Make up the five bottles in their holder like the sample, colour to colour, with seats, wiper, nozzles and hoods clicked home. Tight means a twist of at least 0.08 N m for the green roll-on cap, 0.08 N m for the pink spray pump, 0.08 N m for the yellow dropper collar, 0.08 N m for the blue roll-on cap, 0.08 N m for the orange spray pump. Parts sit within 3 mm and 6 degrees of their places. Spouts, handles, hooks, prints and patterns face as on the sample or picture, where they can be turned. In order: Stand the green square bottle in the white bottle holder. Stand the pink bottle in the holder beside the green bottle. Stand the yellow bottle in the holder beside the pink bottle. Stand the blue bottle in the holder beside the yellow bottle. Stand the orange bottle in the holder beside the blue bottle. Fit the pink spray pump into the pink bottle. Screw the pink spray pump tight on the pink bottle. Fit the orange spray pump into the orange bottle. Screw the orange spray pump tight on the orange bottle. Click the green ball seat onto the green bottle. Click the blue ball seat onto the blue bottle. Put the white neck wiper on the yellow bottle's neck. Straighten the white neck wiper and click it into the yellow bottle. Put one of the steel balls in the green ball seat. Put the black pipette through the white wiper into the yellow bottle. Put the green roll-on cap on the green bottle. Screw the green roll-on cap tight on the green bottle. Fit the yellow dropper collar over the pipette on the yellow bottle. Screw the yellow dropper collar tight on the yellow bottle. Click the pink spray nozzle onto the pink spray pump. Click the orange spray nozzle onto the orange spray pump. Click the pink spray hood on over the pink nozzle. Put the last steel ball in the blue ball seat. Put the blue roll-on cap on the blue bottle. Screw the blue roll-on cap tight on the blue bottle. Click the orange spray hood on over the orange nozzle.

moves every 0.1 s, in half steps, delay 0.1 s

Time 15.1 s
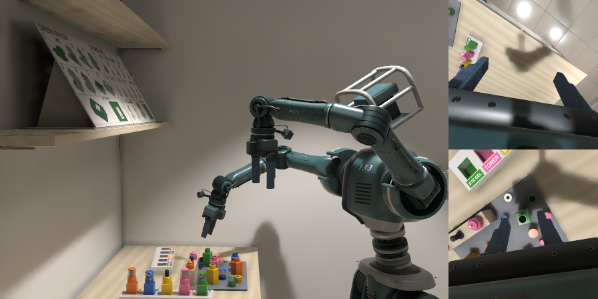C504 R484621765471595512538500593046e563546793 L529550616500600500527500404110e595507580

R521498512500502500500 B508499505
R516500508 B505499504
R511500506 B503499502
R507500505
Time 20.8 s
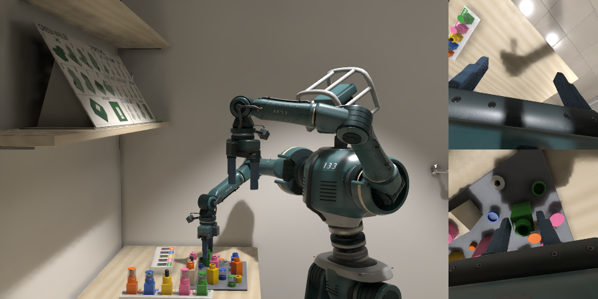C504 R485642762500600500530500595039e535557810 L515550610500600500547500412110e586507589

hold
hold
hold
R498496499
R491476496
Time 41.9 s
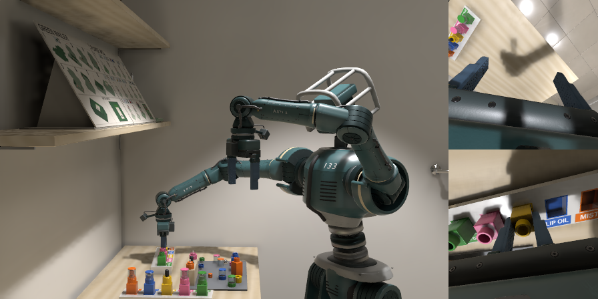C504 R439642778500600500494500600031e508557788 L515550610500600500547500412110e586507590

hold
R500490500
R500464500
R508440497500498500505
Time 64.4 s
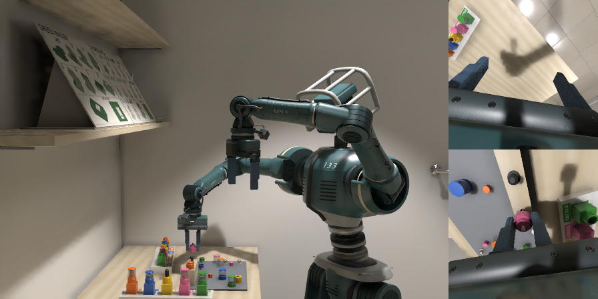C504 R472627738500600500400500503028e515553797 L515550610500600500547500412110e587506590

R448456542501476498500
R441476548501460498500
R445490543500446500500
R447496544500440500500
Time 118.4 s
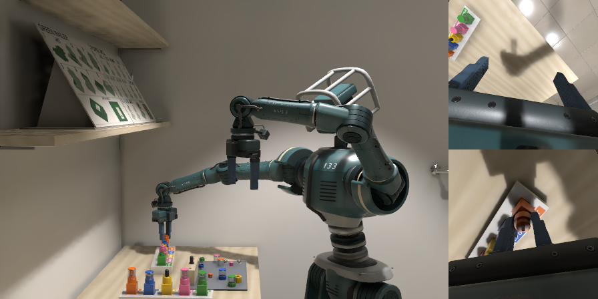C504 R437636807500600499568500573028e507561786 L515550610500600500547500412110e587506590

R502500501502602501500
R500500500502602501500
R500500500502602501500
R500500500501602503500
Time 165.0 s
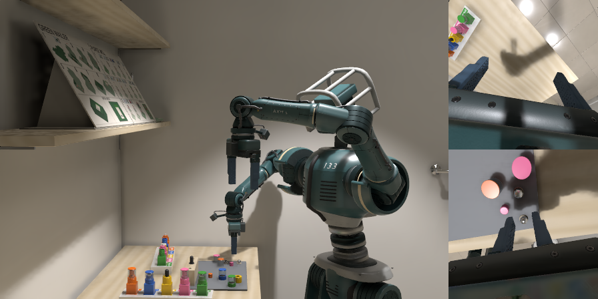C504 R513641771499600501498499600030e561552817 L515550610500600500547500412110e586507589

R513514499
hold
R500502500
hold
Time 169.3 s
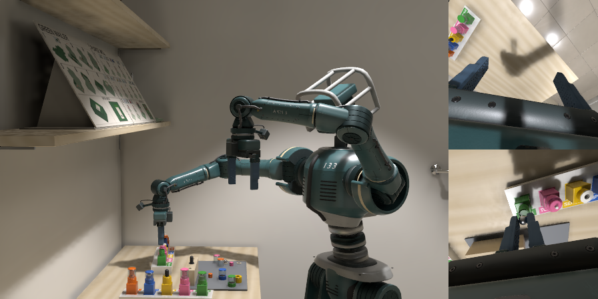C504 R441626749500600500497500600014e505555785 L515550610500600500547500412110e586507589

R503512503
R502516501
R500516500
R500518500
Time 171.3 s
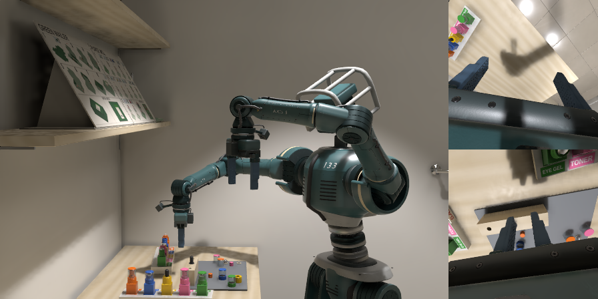C504 R464623730500600500497500600026e508554789 L515550610500600500547500412110e586507589

R541516464500500500500e493504491
R526520478e493504491
R513518488
hold
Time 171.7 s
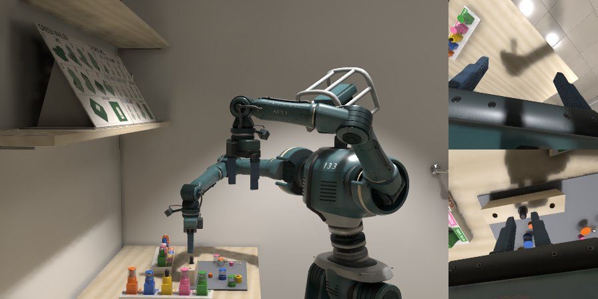C504 R472627723500600500497499600026e507554787 L515550610500600500547500412110e586507589

hold
hold
R501520503
R502538501
R502538501
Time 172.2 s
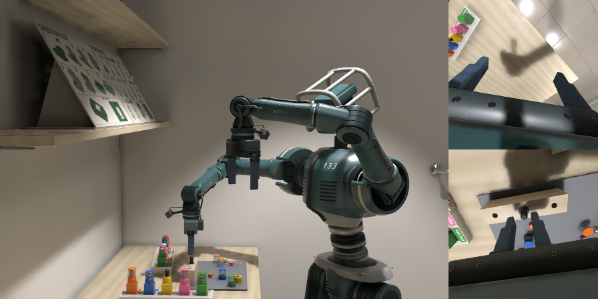C504 R472629723500600500497500600026e506555787 L515550610500600500547500412110e586507589

R500526500
R500514500
hold
hold
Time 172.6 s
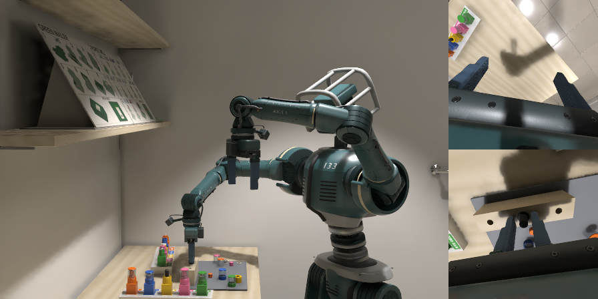C504 R472635723500600500498500600026e506556786 L515550610500600500547500412110e586507589

R500498500500500500483
hold
hold
hold
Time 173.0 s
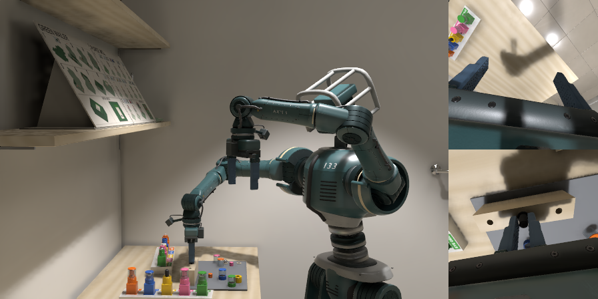C504 R472635723500600500498500600013e506556786 L515550610500600500547500412110e586507589

hold
hold
R500496500500500500497
R500474500
R500448500
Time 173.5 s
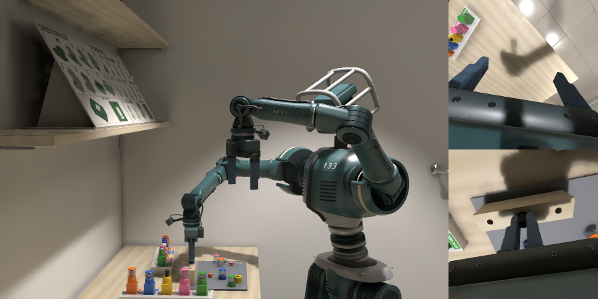C504 R472634723500600500498500600012e506556786 L515550610500600500547500412110e586507589

R501424498
R496410505
R482424532
R465446559
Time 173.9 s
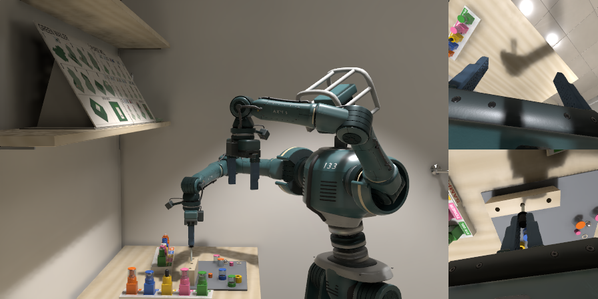C504 R471617724499600500497500600012e508553788 L515550610500600500547500412110e586507589

R453468579
R450484588
R449492590
R450496588e518496513
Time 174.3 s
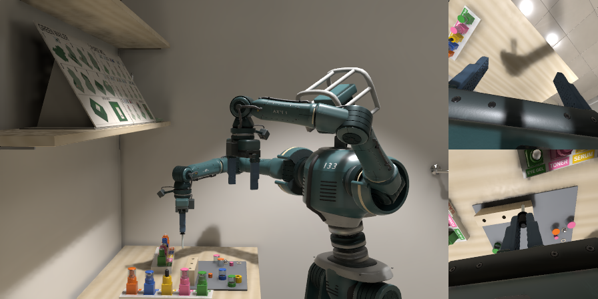C504 R461611741500600500497500600012e513552795 L515550610500600500547500412110e586507589

R448498587e510492508
R448496587e506498507
R449498590
R450502586
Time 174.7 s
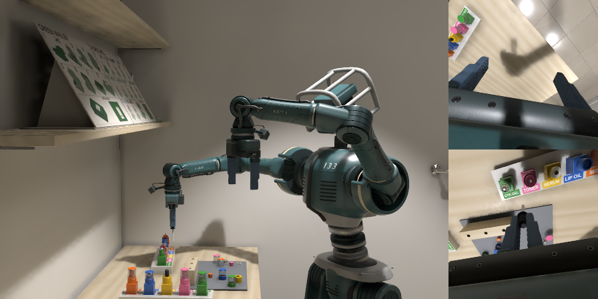C504 R450610760500600500497500600012e516551797 L515550610500600500547500412110e586507589

R457504576
R461506562
R472514545502500501500
R483520528
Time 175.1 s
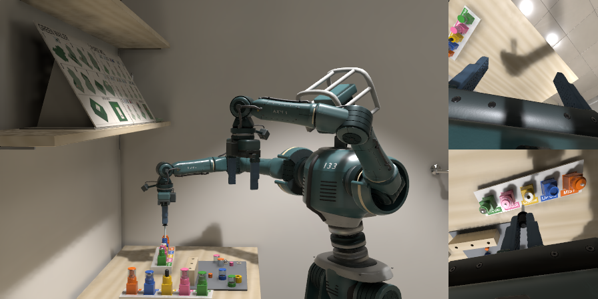C504 R441611776500600499497500600012e514552795 L515550610500600500547500412110e586507589

R493514512
hold
hold
hold
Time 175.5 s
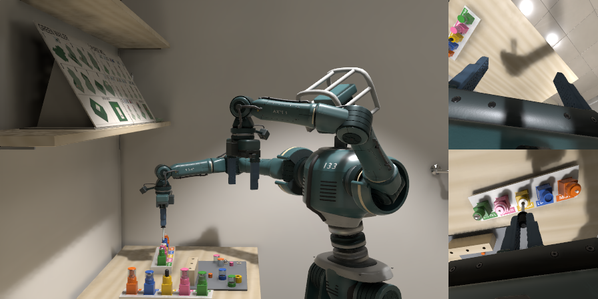C504 R439614778500600500497500600012e513553794 L515550610500600500547500412110e586507589

R500504500
R502510501
R504512501
R502512501
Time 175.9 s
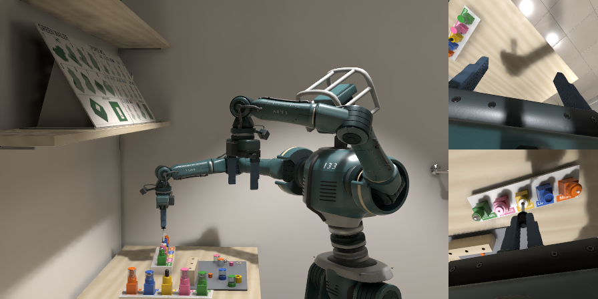C504 R440615778500600500497500600012e513553794 L515550610500600500547500412110e586507589

R500510500
R498510499
R500510500
R500508500
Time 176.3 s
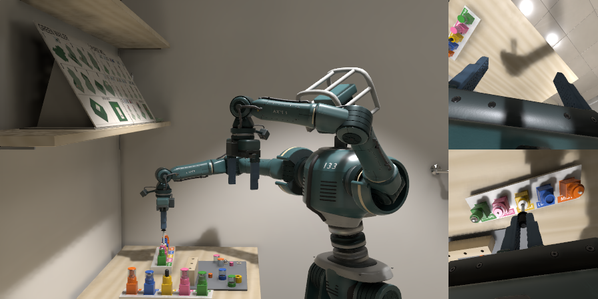C504 R440617778499600500497500600012e513553794 L515550610500600500547500412110e586507589

R500504500
hold
hold
R500508500
R499516502
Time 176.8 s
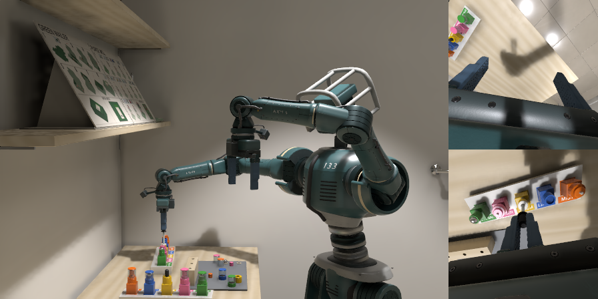C504 R440618778499600500497500600012e513553794 L515550610500600500547500412110e586507589

R499524502
R499530502
R499532502
R497532501
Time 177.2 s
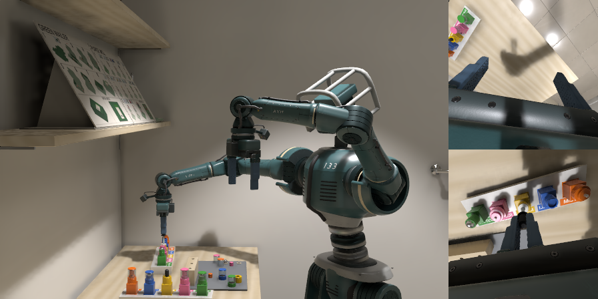C504 R439623778499600500497500600012e512555794 L515550610500600500547500412110e586507589

R497528501
R499524502
R500520500
R498514499
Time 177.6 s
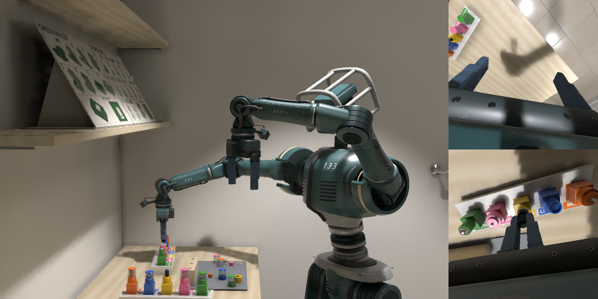C504 R439629779500600500498500600012e511556793 L515550610500600500547500412110e586507589

R497510501
R499506502500500500510
hold
hold
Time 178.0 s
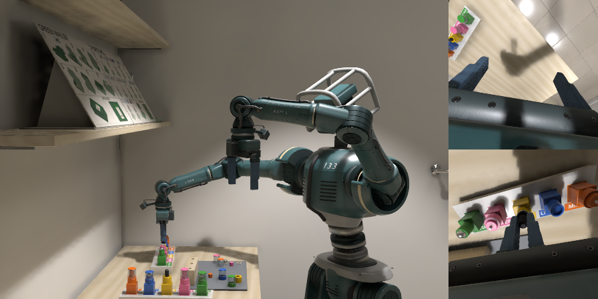C504 R439631779500600500498500600018e511557792 L515550610500600500547500412110e586507589

hold
R501494498
R505474493
R513454483500500500521
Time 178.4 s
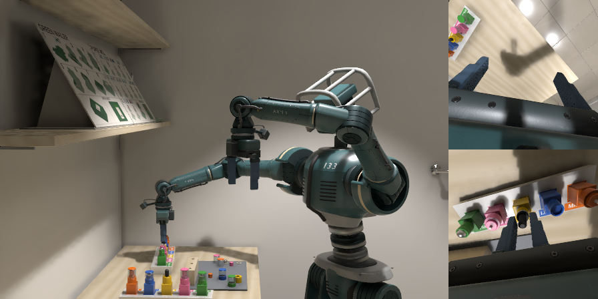C504 R439630778500600500497500600022e511557792 L515550610500600500547500412110e586507589

R537462458500496500500
R560482433500490500500
R568498423501482498500
R568506421499476497500
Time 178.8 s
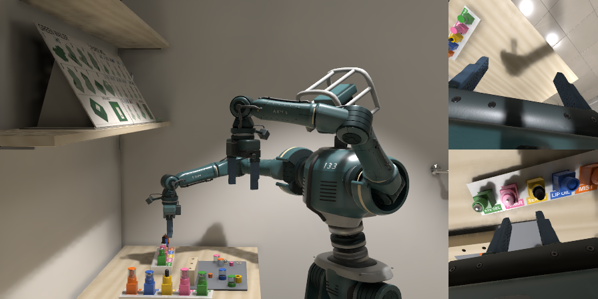C504 R449623768499600500492500600043e516555797 L515550610500600500547500412110e586507589

R570512422498474499500
R570512422498472499500
R569512424499472497500e498496499
R570516422501472498500e491496495
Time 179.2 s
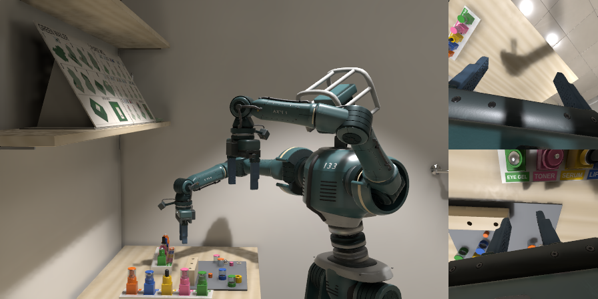C504 R464625751499600500472500596043e519555800 L515550610500600500547500412110e586507589

R568516421500474500500e485500490
R568516421498474499500e480502484
R568514421498472499500
R570516422498472499500
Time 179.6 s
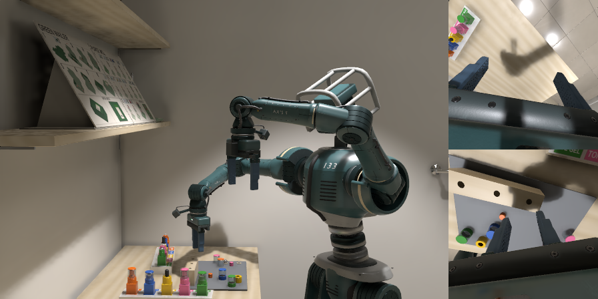C504 R479629734500600500453500588043e516555798 L515550610500600500547500412110e586507589

R570518422499472497500
R568518423501474498500
R568518423500474500500e455506444
R567518425498476499500e456508436
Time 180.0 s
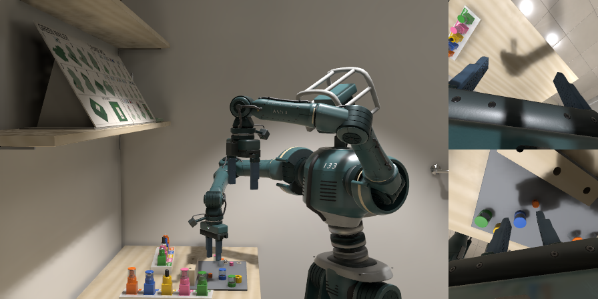C504 R495632717500600501436499577043e508556789 L515550610500600500547500412110e586507589

R560518433498482499500e460510436
R549520444500490500500e466512442
R536522460
R524524475
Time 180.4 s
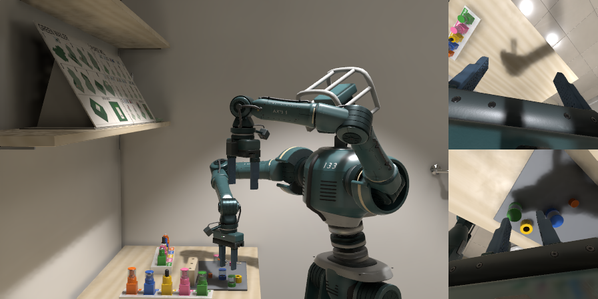C504 R507637703500600501427499569043e500558776 L515550610500600500547500412110e586507589

R511516489
hold
hold
R499520502
